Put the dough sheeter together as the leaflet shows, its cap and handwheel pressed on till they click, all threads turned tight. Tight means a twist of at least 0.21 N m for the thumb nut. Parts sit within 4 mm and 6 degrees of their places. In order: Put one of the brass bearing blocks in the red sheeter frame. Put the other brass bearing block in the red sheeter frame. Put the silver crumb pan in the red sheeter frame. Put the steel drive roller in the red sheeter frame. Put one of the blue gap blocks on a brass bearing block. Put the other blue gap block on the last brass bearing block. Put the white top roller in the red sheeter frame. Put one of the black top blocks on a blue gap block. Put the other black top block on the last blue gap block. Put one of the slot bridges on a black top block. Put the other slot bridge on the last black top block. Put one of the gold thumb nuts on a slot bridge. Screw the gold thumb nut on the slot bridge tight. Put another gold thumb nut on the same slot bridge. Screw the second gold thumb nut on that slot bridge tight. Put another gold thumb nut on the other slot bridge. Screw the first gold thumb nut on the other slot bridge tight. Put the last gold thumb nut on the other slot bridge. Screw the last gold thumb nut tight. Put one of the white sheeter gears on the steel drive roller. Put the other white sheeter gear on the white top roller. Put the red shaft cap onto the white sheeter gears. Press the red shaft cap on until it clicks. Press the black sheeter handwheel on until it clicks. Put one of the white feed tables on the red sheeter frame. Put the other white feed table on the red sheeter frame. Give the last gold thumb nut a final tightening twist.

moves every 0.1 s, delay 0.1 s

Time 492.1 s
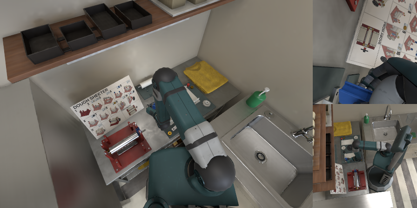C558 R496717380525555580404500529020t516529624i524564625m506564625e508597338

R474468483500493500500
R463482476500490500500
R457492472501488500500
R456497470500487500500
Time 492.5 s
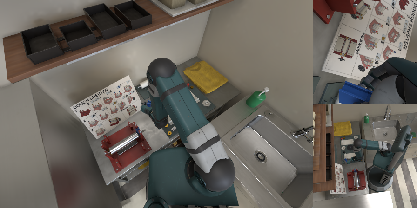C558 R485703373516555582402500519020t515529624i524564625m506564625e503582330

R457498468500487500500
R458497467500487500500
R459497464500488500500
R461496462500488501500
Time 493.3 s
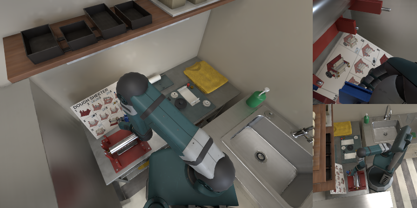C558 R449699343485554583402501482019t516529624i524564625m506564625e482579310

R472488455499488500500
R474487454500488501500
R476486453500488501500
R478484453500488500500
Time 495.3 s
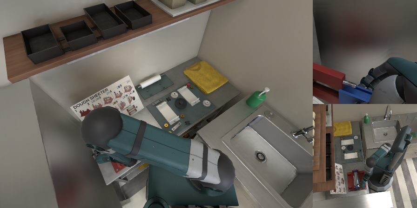C558 R423697297453556568418500443019t515529624i524564625m506564625e470575279

hold
R500501500
hold
hold
hold
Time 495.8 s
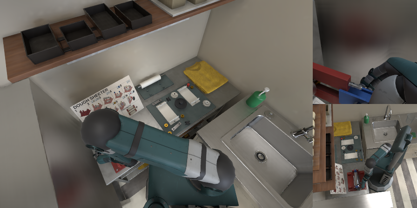C558 R423699297453556569418500443019t515529624i524564625m506564625e468578280

R500509500
R500518500
R500521500
R500521500
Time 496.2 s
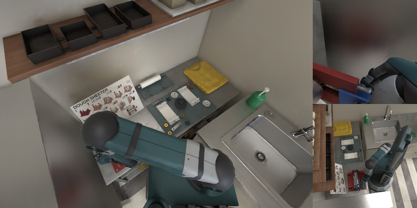C558 R423704297453556569418500443019t515529624i524564625m506564625e467582280

R501521500
R501520500
R500517499
R500512499
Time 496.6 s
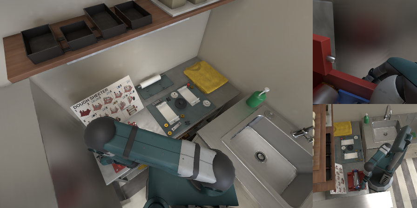C558 R423713297453555569418500443020t515529624i524563625m506564625e464591281

R500505500
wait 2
Rt500505499i500497499m500498499
Rt500501500i500500501m500499500
Rt500498500i500502500m500502500
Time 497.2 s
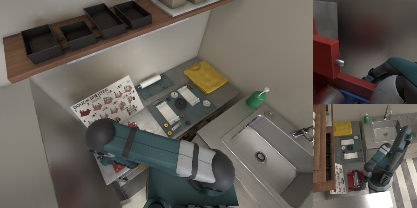C558 R423715297453556569418500443020t515529624i524564625m506564625e463594281

Rt500496500i500504500m500504500
Rt500491500i500511499m500510500
Ri500509500
Rt500495500
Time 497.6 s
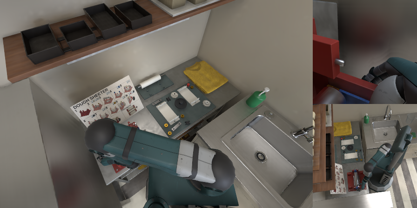C558 R423715297453556569418500443034t515522624i524571625m506571625e463594281

hold
hold
hold
R500496500
R500489500
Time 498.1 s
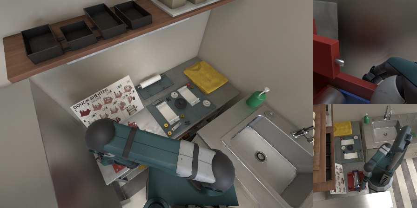C558 R423715297453556569418500443040t515519624i524574626m506574625e463594281

R500479500
R500468500
R500462500
R500460500
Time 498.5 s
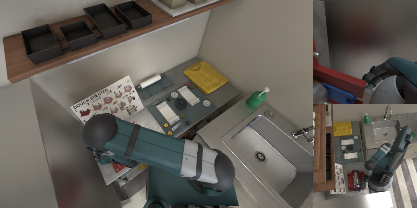C558 R423704297453556568418500443040t515519624i524574626m506574625e465585280

R500469501
R500485501
hold
hold
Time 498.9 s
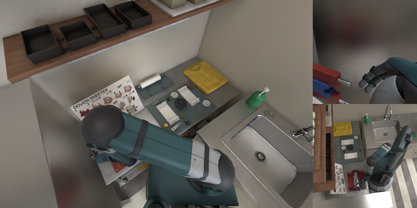C558 R423694297453556568418500443040t515519624i524574626m506574625e471572279

hold
R501500500i500502500
Rt500493502i500509502m500505501
Rt500482502i499519502m499516502
Rt500474500i498526499m498525501
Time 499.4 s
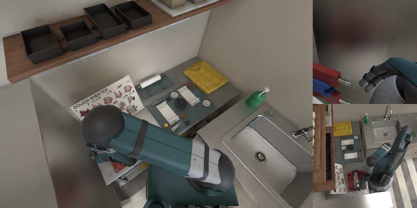C558 R423694297453556568418500443050t515515625i524581627m506578626e471573279

Rt501477497i498520497m498525499
Ri498511497m499516498
hold
hold
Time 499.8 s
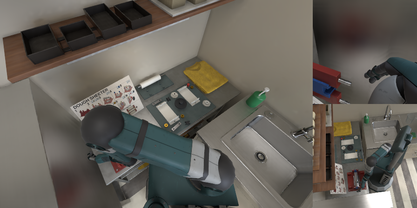C558 R423694297453556568418500443096t515489623i521605625m504605626e471573279

hold
R510500521497507501500t500501501i500499501m500499500
R521500542494514501500t500504501i500499500m500501500
R525500551493517501500t500508502i500497501m500499500
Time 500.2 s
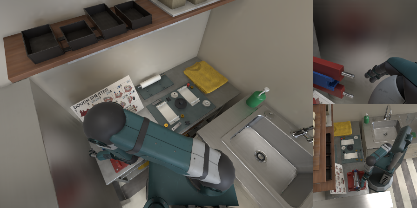C558 R426694303457557570414498449096t515488623i521604625m504606625e472573282

R526499551494517501500t500504501i500497501m500496500
R526499550495517502500
R526500551495517502500m500501500
R526500552494517502500t500505501i500496501m499500500
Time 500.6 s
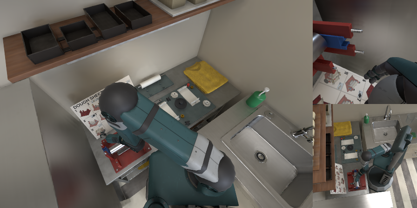C558 R438694325474563573404492473094t516493624i521601626m504602625e477571295

R527499551494517502500t499500500i500499500m500499500
R528499550495517502500t500504501i500498501m500497500
R528499550496516503500t500501499i500498499m500495500
R528500551496516503500m500495500
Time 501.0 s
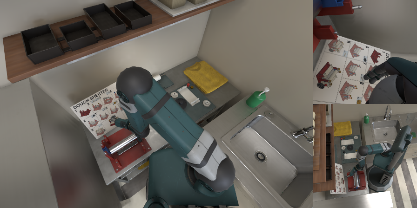C558 R449694346490569572401487498089t515496625i521599626m504601625e486570307

R529500551496516503500t500499499i500498499m500495500
R529499550496516503500t500501500i500498500m500495500
R529499550496515504500t500503500i500496500m500495500
R529499550496515504500t500504500
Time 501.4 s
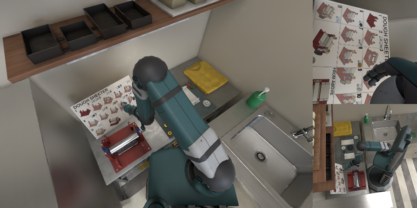C558 R462694367503574568404483522082t515498625i521595626m504595625e496570318

R529500551496515504500t500502500i500499500m500499500
R528500551496514504500t500506501i500496501m500497500
R527499551496514505500t500504500i500495500m500495500
R525498552496514506500i500497500
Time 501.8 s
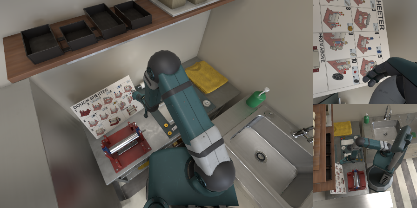C558 R474694389512578561413479544073t515503625i521591626m504591625e505572325

R524499552496513506500i500498499m500495500
R522499553496513507500t500502500i500497500m500497500
R518499554495513508500t500503500i500496500m500497500
R511499556495512509500m500498500
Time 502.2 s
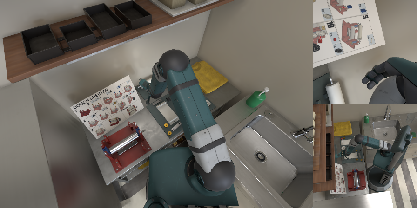C558 R483694412515584552426474562065t515506625i521586625m504586625e513576332

R504499556495511509500t500503500m500498500
R495503555495510510500t500503500
R488509551496508510500t500502500i500498500m500498500
R488525539497506508500i501499500m500499500
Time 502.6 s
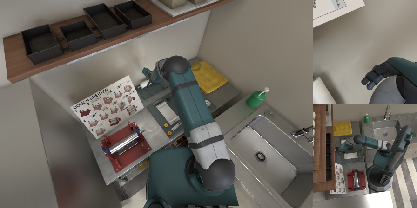C558 R484695436510590543441471575060t515509625i521584626m504584625e517586338

R491541525498504505500t500503500i500498500m500499500
R494552511t500501500i501500500m500501500
R497552502501500501500
R498533498i500501500
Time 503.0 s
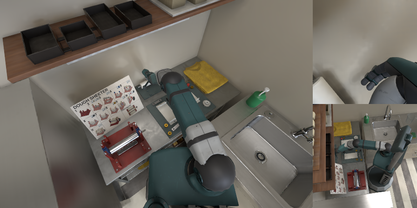C558 R481714445507592539447470579057t515511625i521583626m504583625e516609343

R498512498
hold
hold
hold
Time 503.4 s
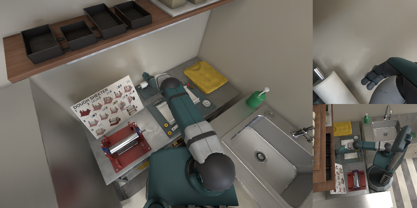C558 R480719445506591540447469579058t515511625i521583626m504584625e516618343

hold
R501512506
R501524511500501500500
R502529513
R502525512500501500500
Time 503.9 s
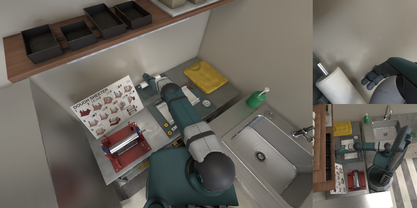C558 R480726448507591540447469579058t515511625i521583626m504584625e517626342

R501519508
R501511504
R501505501
hold
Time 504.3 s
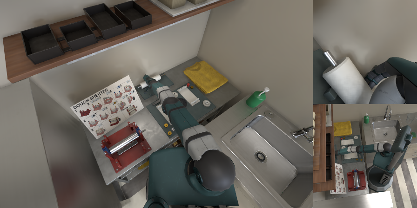C558 R481733451507592539448470580058t515511625i521583626m504584625e519647337

hold
Rt500504500i500495500m500495500
hold
Rt500504500i500495500m500495500
Rt500504500i500495500m500498500
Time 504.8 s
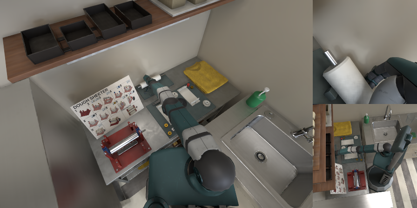C558 R481733451507591540448469580052t516513625i521580626m504580626e519648337

R500501500i500499500m500500499
Rt499504500
Rt500500499i500498500m500499500
Rt501514497i500489498m500494499
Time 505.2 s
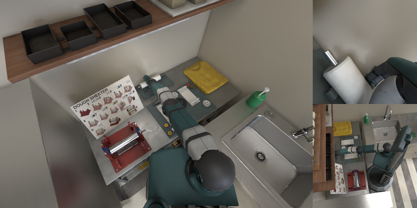C558 R481733451507591540448469580048t515517625i521579626m504580625e519650336

Rt502528493i499479496m500489498
Rt503537488i499473493m500486497
hold
Rt504537488i499473493m500485497
hold
Rt504537487m501485496
hold
R501498500
R500492500
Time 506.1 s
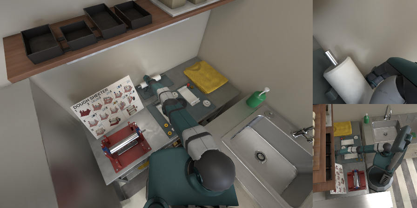C558 R481733451507591540448470580043t515519624i520576625m504578625e519649336

R499482500
R499463501
R500446500
R500438500
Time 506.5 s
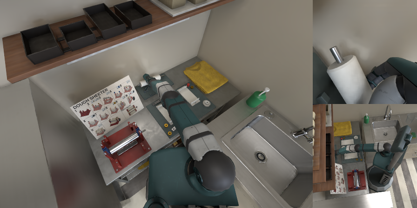C558 R481726451507592540448470580043t518518625i520576625m504576625e518634341

R501438499t499539487i500474493m500489497
R503440495498500500500
R506442489496501500500
R510452476491502499500
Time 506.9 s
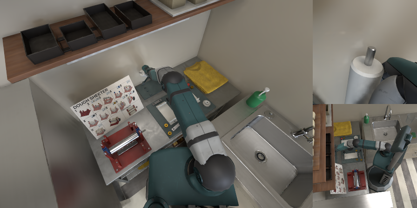C558 R481702450507592539448470580042t518518625i521576625m504574625e517606342

R514464463487503499500t499538487
R516479455484504499500
R516489451483504499500
R512495449483504499500
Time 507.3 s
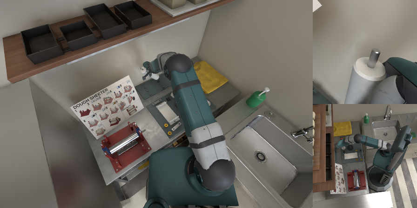C558 R486688435508597522451485586042t516519624i521576625m504575625e519582337

R506496448484503498500
R500497447484501498500
R494497447485500497500
R489497448486499497500
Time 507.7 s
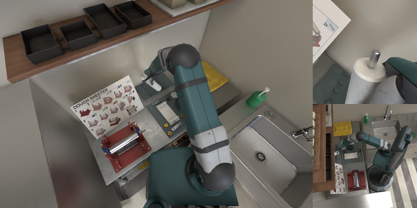C558 R488687411511599498455507589042t514519624i521576625m504575625e519569330

R486497449486498497500
R483498449486498496500
R481498449487497496500
R479498449487496495500
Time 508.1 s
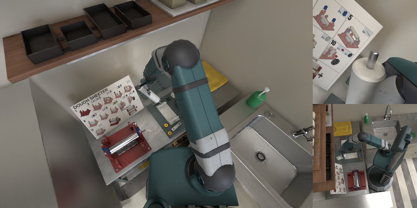C558 R483687388516596478454526585042t513519624i521576625m504576625e515562324

R478498449486496494500t505537487m500488496
R476498450486496493500
R475499451486495492500
R473499452486494491500
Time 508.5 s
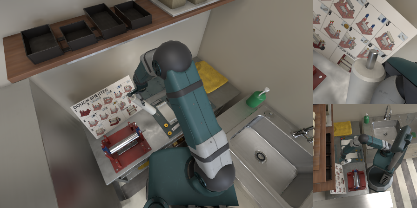C558 R474687366525589462452546575042t513519624i521576625m504576625e509560317

R471499452487494490500
R470500452487494489500
R469500452487494487500
R469501452488494486500
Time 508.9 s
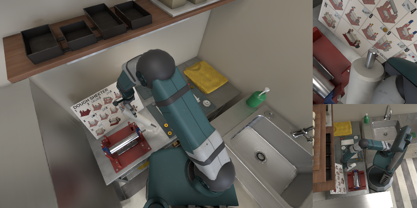C558 R463687344540576449454565560042t513519624i521576626m504576625e498562312

R468501453489493485500t507537487
R467502454490493484500
R469504457491493483500
R476513466493495486500
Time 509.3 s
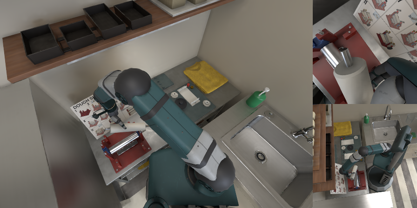C558 R449687323560556443465583543042t510520624i521577626m504577624e483573305

R485521477496497490500t509536488
R495516491498499495500
R501505500
Ri499471491
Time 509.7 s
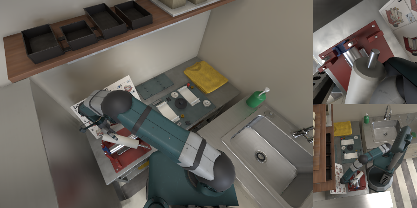C558 R442693311572541444476590536042t516521624i522578626m503576625e473587301

hold
hold
R499498500500500499500
R500494500
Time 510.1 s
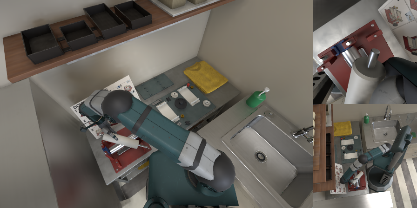C558 R442694312571542444476590536041t517520624i523577625m504576625e473587301

R500487500
R500474500
R500458500
R506453507500501501500
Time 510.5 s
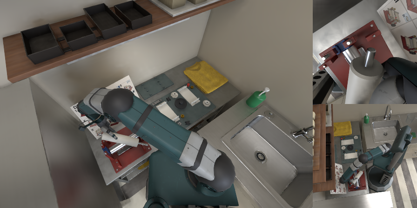C558 R442688312571541444476590536042t516520624i523577625m504576625e474583301

R516461519501503504500
R525474531502505507500
R530486539503507509500
R532493541504507509500
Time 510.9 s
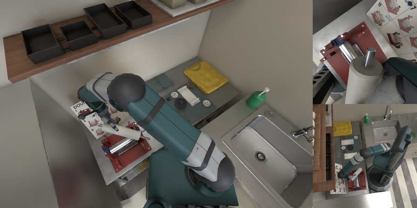C558 R448673320566547441471588539042t517520624i523577625m504576625e484569303

R532496541505507509500
R531497540506507508500
R531497541506507508500
R531497541507506507500
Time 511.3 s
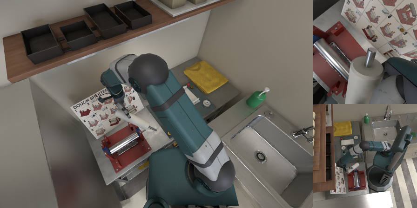C558 R462671339551560439464580549042t517520624i523577625m504576625e497561310

R530497541507506507500t502535487i497471492
R530497541508506506500
R529497541508506505500
R530498542508505505500
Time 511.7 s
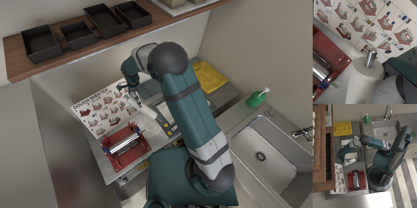C558 R475671357538572442461570560042t516520624i521578625m503576625e508558315

R529497543508505504500
R529497543509504504500
R529497544510503504500
R528497544510502503500
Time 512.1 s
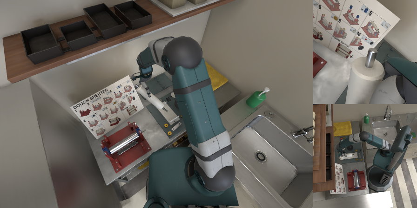C558 R488671376528581449462559571042t515520624i520577625m503576625e517558320

R527497545511501503500
R525497546513500502500
R524497546514499502500
R521497547515497501500
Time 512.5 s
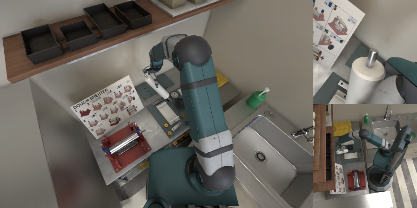C558 R499672396523590462461544581042t516520624i520577625m503576625e524561325

R516497548516496501500
R510497548517495500500
R504497547517493499500
R498500545517492498500
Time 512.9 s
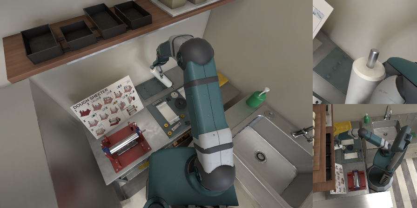C558 R506672418522596484455524586042t516520624i520577625m503576625e527566330

R493505542517492498500
R492518535515493498500
R494533524511495498500
R497545513507497499500
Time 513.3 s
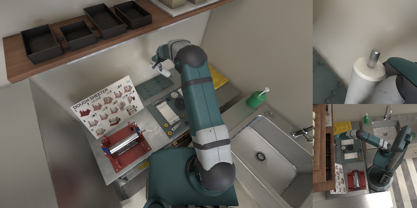C558 R504676437524597509446505584042t516520624i520577625m503575625e526576336

R498550505t501536487m502488496
R499539500
R500517499
R500500499
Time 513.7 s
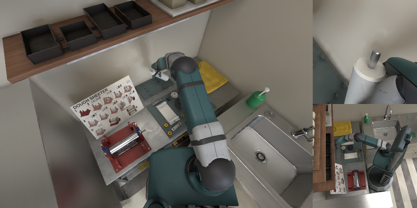C558 R503696440525596515444502583042t516520624i520577625m504575625e525591342

hold
hold
hold
hold
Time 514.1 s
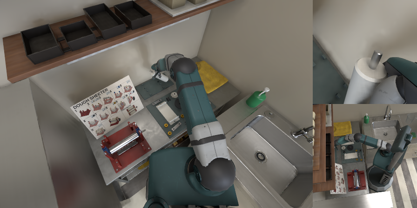C558 R503697440524596515444501583042t516520624i520577625m504575625e525591342

R502496500
hold
hold
hold
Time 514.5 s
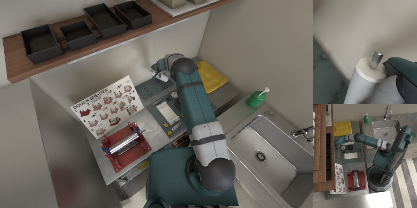C558 R503697441524596515444501583042t516520624i520577625m504575625e525591342

R503502501501500499500
R505507503t500536487i500472492
R505510504501500499500
R503510503
